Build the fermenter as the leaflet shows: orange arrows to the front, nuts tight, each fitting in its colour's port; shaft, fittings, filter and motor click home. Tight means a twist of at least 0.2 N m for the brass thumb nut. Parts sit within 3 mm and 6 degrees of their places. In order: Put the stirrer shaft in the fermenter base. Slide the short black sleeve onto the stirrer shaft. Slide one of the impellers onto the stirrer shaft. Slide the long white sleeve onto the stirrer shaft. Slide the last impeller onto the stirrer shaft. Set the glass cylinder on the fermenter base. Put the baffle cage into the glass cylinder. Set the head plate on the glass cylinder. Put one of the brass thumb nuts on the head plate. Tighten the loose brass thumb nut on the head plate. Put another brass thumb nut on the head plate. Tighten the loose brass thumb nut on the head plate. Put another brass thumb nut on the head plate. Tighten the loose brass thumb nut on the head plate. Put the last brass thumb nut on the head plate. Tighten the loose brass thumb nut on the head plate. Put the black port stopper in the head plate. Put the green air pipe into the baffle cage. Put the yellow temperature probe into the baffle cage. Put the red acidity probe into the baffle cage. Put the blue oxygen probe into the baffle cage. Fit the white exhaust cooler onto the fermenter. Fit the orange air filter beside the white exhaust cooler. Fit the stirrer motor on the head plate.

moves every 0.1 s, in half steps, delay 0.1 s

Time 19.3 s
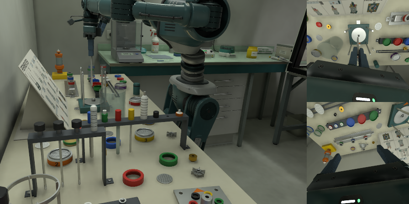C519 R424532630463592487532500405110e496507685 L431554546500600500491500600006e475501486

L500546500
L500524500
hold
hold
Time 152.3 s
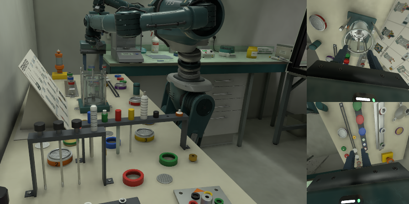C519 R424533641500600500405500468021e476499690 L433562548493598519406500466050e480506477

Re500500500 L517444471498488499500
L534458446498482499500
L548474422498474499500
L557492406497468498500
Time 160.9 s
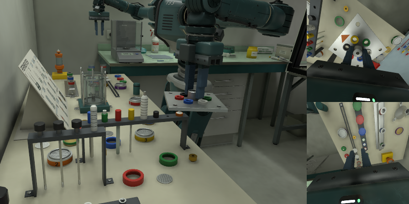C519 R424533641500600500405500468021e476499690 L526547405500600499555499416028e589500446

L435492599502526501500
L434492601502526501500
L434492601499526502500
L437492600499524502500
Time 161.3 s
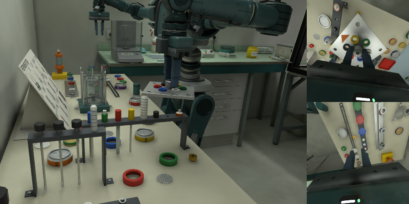C519 R424533641500600500405500468021e476499690 L513546426500600500539500408028e584499443

L437492600502524501500
L435492599502524501500
L436492597502526501500
L438492598500526500500
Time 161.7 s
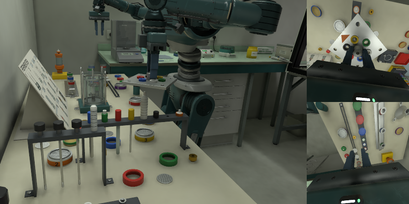C519 R424533641500600500405500468021e476499690 L499546446499600499522500403028e571499438

L438492598500524500500
Re500502500 L438492598502524501500e400494486
L438490598502524501500e393490493
L438490598500524500500e387492499
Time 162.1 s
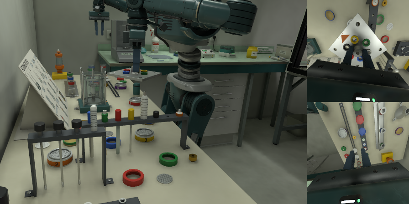C519 R424533641500600500405500468021e476499690 L486546466500600500504500400028e550499435

L438492598500526500500e384490509
L436492597502526501500
L439490596501524503500
L439490596499524502500
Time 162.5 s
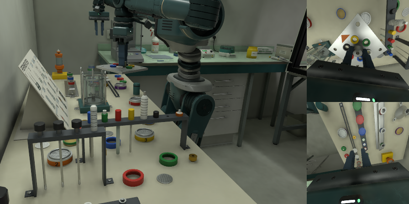C519 R424533641500600500405500468021e476500690 L473545487500600500486500401028e525497439

L439490596500524500500
L438492598500524500500
L439492596502524501500
L439492596502524501500e410490570
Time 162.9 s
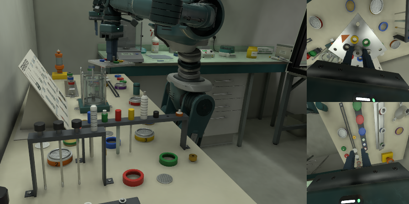C519 R424533641500600500405500468021e476500690 L459545507500600500469500405028e502497451

L439490596500524500500e414488580
L439490596500524500500e423488585
Re500500500 L439490596502524501500
L438490594501524503500
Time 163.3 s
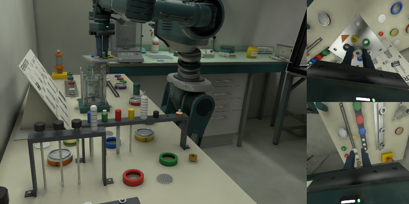C519 R424533641500600500405500468021e476500690 L446545528501600500452500412028e485495468

L442496587501522503500
L451510576500520500500
L465528552500514500500
L479540527
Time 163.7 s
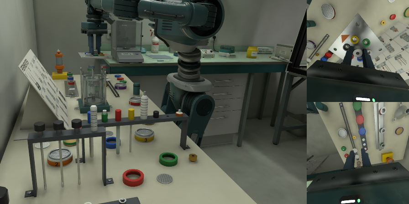C519 R424533641500600500405500468021e476499690 L435547546500600500439500421028e476496485

L493542508502502501500
L498534499
L501516498
hold
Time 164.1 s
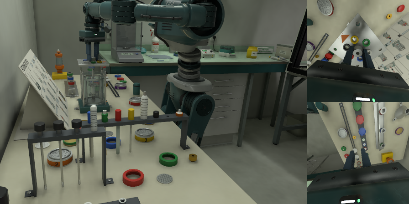C519 R424533641500600500405500468021e476499690 L433556548500600500438500422028e476501486

hold
hold
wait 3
L501492498
hold
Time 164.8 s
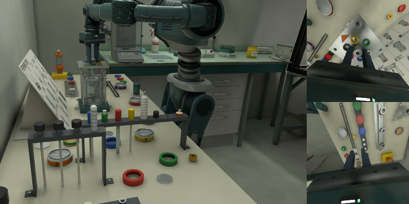C519 R424533641500600500405500468021e476499690 L433556547500600500438500422028e476501486

hold
L502492501
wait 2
L502508501498500499500
L502522501
L502526501
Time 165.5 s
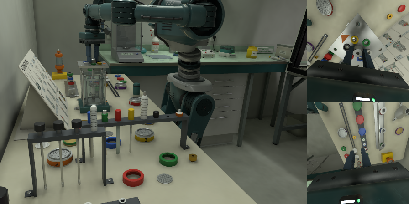C519 R424533641500600500405500468021e476499690 L433558547500600499438500422028e476502487

L500518500500498500500
L503508499
L502498501500500500500
hold
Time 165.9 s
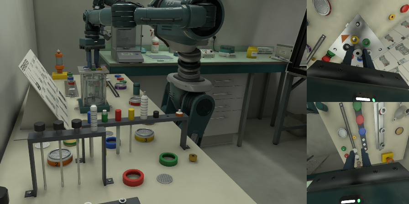C519 R424533641500600500405500468021e476499690 L433563547501600499439500421028e476504487

hold
L500502500
L500512500
L500514500
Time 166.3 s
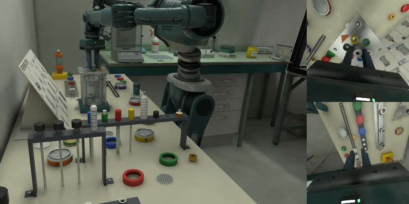C519 R424533641500600500405500468021e476499690 L433565547501600499438500421028e476505487

L502508501
L502508501
hold
hold
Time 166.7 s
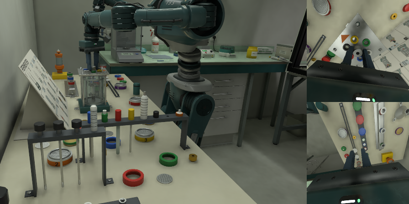C519 R424533641500600500405500468021e476499690 L433565547502600501438502421028e476505487

L503496499
L501490498
L501496498
L501506498
L501508498
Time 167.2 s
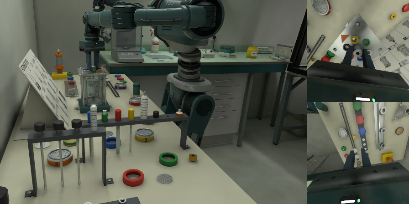C519 R424533641500600500405500468021e476499690 L433565547501600500438501421028e476505487

hold
hold
hold
L501496498
L499490497
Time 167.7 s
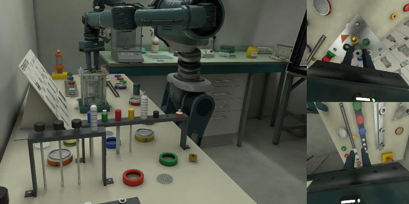C519 R424533641500600500405500468021e476499690 L433565547502600501438502421028e476505486

L498496499
L498504499
L498508499
hold
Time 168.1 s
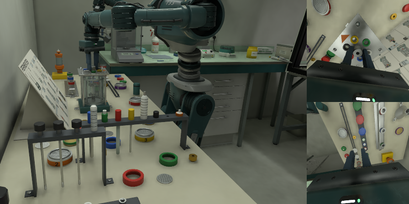C519 R424533641500600500405500468021e476499690 L433565547502600501438502421028e476506487

hold
hold
L501496498
L503490499
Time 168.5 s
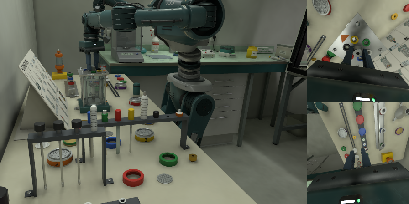C519 R424533641500600500405500468021e476499690 L433565547502600501438502421028e476506487

L503496499
L503504499
L503508499
hold
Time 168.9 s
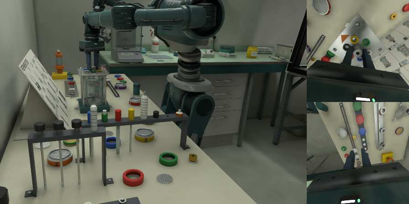C519 R424533641500600500405500468021e476499690 L433565547501600501438501421028e476505486

hold
hold
L503496499
L501490498
L501496498
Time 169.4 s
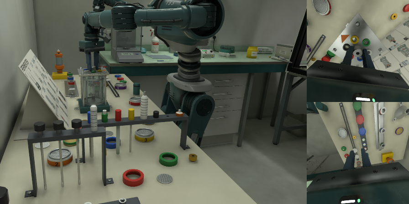C519 R424533641500600500405500468021e476500690 L433565547501600500439501421028e476505486

L501504498
L501508498
hold
hold
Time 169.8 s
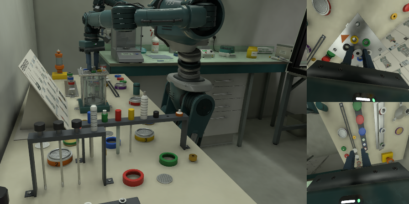C519 R424533641500600500405500468021e476499690 L433565547502600501438502421028e476505486

hold
L501496498
L500490500
L500496500
L499506502
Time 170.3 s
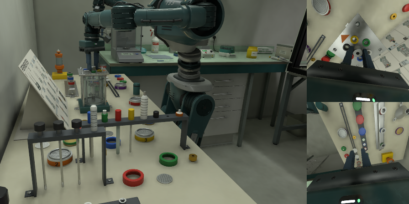C519 R424533641500600500405500468021e476500690 L433565547501600500438500421028e476505487

hold
hold
hold
hold
L500496500
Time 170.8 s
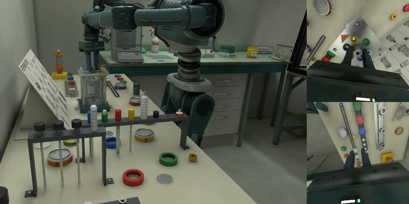C519 R424533641500600500405500468021e476499690 L433565547502600501438502421028e476505487

L498490499
L498496496
L498504496
L498506496
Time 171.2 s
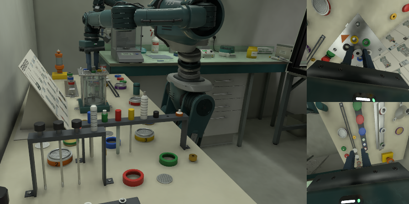C519 R424533641500600500405500468021e476499690 L433565547501600501438501421028e476505487

L498506496
hold
hold
L498496496
L499488497
